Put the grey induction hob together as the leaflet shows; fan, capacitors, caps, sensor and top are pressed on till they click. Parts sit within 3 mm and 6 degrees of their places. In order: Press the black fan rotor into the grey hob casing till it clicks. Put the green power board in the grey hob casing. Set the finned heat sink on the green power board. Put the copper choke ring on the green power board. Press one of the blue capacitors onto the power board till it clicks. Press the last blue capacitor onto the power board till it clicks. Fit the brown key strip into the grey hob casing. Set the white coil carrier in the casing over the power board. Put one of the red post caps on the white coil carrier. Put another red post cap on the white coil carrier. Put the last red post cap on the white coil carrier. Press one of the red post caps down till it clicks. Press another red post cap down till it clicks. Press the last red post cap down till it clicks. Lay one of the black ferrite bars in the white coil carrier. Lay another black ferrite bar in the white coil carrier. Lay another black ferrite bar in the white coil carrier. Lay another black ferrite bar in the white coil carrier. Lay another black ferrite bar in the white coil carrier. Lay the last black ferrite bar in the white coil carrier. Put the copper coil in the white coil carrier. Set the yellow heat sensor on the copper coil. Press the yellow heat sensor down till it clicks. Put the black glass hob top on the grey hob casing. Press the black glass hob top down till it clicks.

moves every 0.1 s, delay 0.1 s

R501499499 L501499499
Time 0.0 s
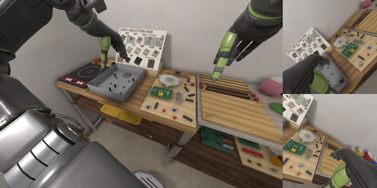C542 R555532316500600501557500582096t515488623i521606624m504606625r487607622l472604602e595503243 L473540345501600499443500418096t515512623i521394624m504394625r487393622l472396602e395527307 E535543

R501497499 L501497499
R500492499e499492501 L500491499e500493500
R500484498e500484500 L500483498e499486501
R501477498e500478500 L501477499e500479500
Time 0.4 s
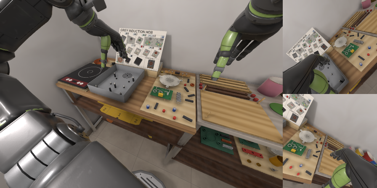C542 R555531316500600500557500582096t515488623i521606624m504606625r487607622l472604602e595504243 L473540345501600499443500418096t515512623i521394624m504394625r487393622l472396602e395528307 E535543

R501473499e498477500 L501473499e501475499
R501473499e498477500 L501473499e501476499
R500477498e499479501 L501477498e500479500
R500480498e500479501 L500479498e499481501
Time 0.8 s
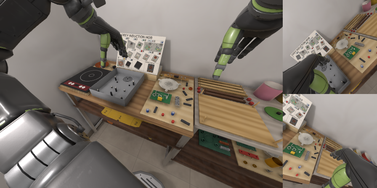C542 R555530316500600501557500582096t515488623i521606624m504606625r487607622l472604602e594504243 L473538345501600499443500418096t515512623i521394624m504394625r487393622l472396602e395527306 E535543

R501478499e499478500 L500477499e500480500
R501478499e499479500 L501478499e500480500
R500480498e500480501 L501480498e500481500
R500479498e500479501 L500479498e499481501
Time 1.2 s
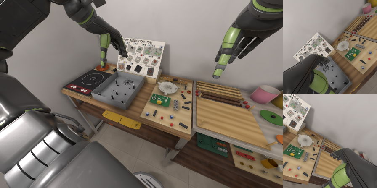C542 R555530316500600500557500582096t515488623i521606624m504606625r487607622l472604602e594504243 L473538345501600499443500418096t515512623i521394624m504394625r487393622l472396602e395527306 E535543

R501480499e500479501 L500480499e499483502
R501486499e501483501 L501486499e499487503
L501494498
R500498498
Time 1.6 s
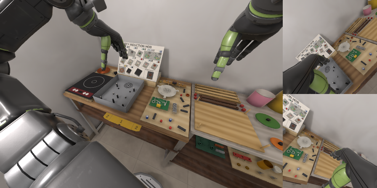C542 R555532316500600501557500582096t515488623i521606624m504606625r487607622l472604602e595504243 L473540345501600499443500418096t515512623i521394624m504394625r487393622l472396602e395527307 E535543

hold
hold
hold
hold
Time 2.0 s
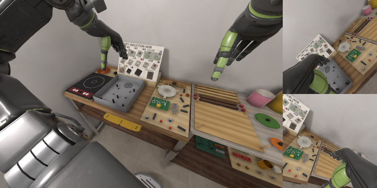C542 R555531316500600501557500582096t515488623i521606624m504606625r487607622l472604602e595503243 L473540345501600499443500418096t515512623i521394624m504394625r487393622l472396602e395527307 E535543

B503505499
B509514498
L499499501 B517524496
B523533494
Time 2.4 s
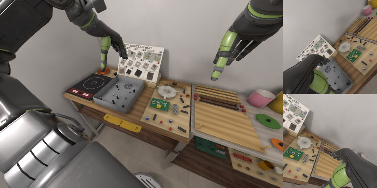C542 R554531316499600501557499582096t515488623i521606624m504606625r487607622l472604602e594503244 L473539346500600500443500418096t515512623i521394624m504394625r487393622l472396602e394527308 E535543

B528541493
R499501505 B532547492
B535551491
B537553490
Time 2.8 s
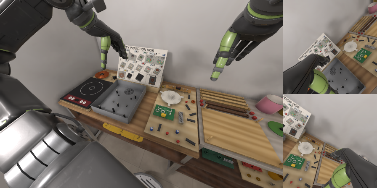C542 R554531316500600501557500582096t515488623i521606624m504606625r487607622l472604602e596503240 L473540346501600499443500418096t515512623i521394624m504394625r487393622l472396602e396527304 E535543

B537553491
B535552491
B532548492
B529543492
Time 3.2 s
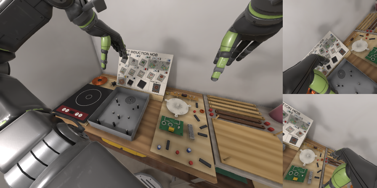C542 R555532315500600500557500582096t515488623i521606624m504606625r487607622l472604602e595503242 L473540345501600499443499418096t515512623i521394624m504394625r487393622l472396602e395527306 E535543

B525536494
B519528495
B512518497
B506508498
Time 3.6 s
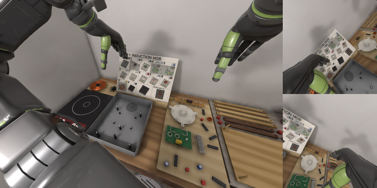C543 R555532314500600500557500582096t515488623i521606624m504606625r487607622l472604602e596503240 L474540344501600499443499418096t515512623i521394624m504394625r487393622l472396602e396526305 E535543

hold
hold
hold
hold
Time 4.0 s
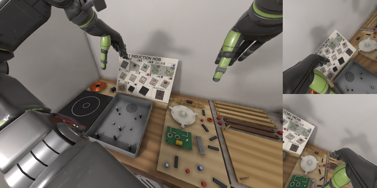C542 R555531315499600501557500582096t515488623i521606624m504606625r487607622l472604602e595503243 L473539345500600500443500418096t515512623i521394624m504394625r487393622l472396602e394527307 E535543

hold
hold
hold
hold
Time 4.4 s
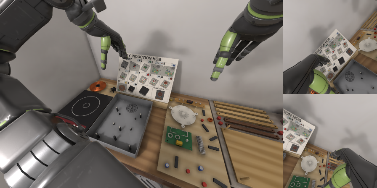C542 R554532316500600500557500582096t515488623i521606624m504606625r487607622l472604602e595503242 L473540345501600499443499418096t515512623i521394624m504394625r487393622l472396602e395527306 E535543

hold
hold
hold
Li501500500m501500500r500516501l500505502
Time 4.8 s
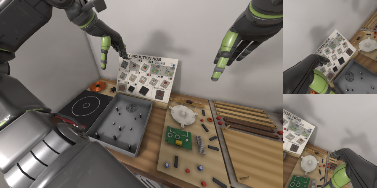C542 R555531316500600501557500582096t515488623i521606624m504606625r487607622l472604602e595503243 L473540345501600499443500418096t515512623i521394624m504394625r487393622l472396602e395527307 E535543

Li502500500r500543492l502529507
Lm502500500r502563465l506558492
Li502500500r503550448l507560464
Lr503524456l505535455
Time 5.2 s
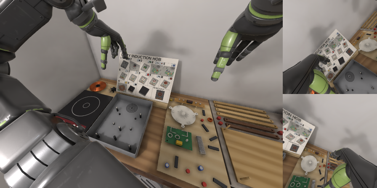C542 R555531315500600500557500582096t515488623i521606624m504606625r487607622l472604602e595503243 L473540345501600499443500418096t515512623i523395624m506394625r489456591l477452596e395527307 E535543

Ll501508466
Ll500499488
L500500499t500497501i500504501m500504500r500500496l501500494
L494508507t500488501i500515501m500512500
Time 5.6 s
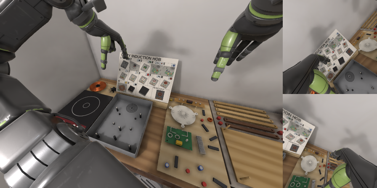C542 R555531316500600501557500582096t515488623i521606624m504606625r487607622l472604602e595503243 L473540345501600499443500418096t515512623i524395624m506394625r491460569l479461563e395527307 E535543

L487518516m500512500l500500497
L481526524500501500500t500487500i500511500m500512500
L478530528t500489500i500510500m500512500
L477532530t500487500i500512500m500512500
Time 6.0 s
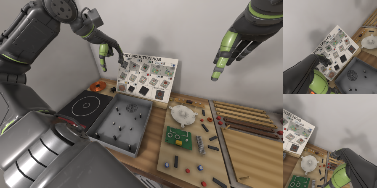C542 R555531316500600501557500582096t515488623i521606624m504606625r487607622l472604602e595503243 L467549354501600499442500418074t515498624i524410626m506408625r490460566l479461560e394539311 E535543

L477532529501501500500t500486500i500511500m500512500
L477532529t500488500i500511500m500512500e513557509
L478532529501501501500t500491500i500505500m500505500
L477532529t500498500i500504500m500505500
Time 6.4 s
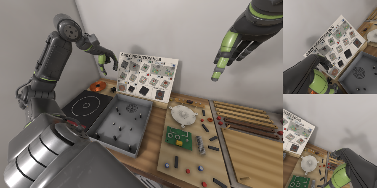C542 R555532315500600501557500582096t515488623i521606624m504606625r487607622l472604602e595503242 L456566368501600499441500419042t515482624i524425626m506424625r490460566l479461560e399570317 E535543

L477532530501501501500t500498500m500503500
L477533530t500496499i500505499m500504499r500499499
L478532530501501500500t500499500i500501500m500502500
L479532531501502500500t500493499i500504499m500504499l500500499
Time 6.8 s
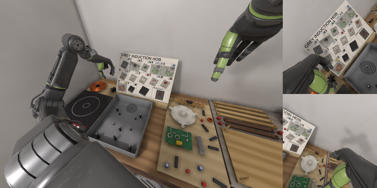C542 R555532315500600501557500582096t515488623i521606624m504606625r487607622l472604602e595503242 L448579380501600499440500420036t515479624i524428625m506427625r490460566l479461560e401579316 E535543

L479533531t500501500i500498500m500500501l501500500
L480533530501501501500m500499500r500500501
L481533531
L483533532501501500500
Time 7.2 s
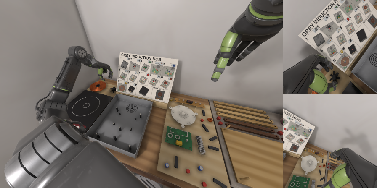C542 R555532315500600501557500582096t515488623i521606624m504606625r487607622l472604602e595503242 L438595394500600499438499421036t515479624i524427625m506428625r491459566l479461560e403583315 E535543

L485533532
L491534532
L497535533
L503537529502501500500
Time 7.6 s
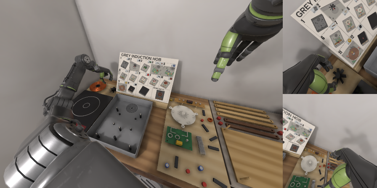C542 R555532315500600501557500582096t515488623i521606624m504606625r487607622l472604602e595503242 L433613410500600499437499422037t515479624i524427625m506427625r491459566l479461560e410584321 E535543

L506538523
L505534514
R500499498 L503526505
L501514500
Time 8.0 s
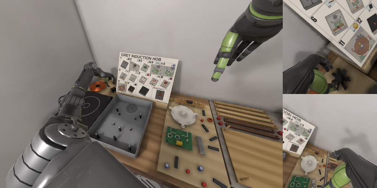C542 R555532315500600500557500582096t515488623i521606624m504606625r487607622l472604602e595503242 L435628416500600500436500423037t515479624i524427625m506427625r491459566l479461560e417587325 E535543

hold
hold
L501497499500500500500
hold
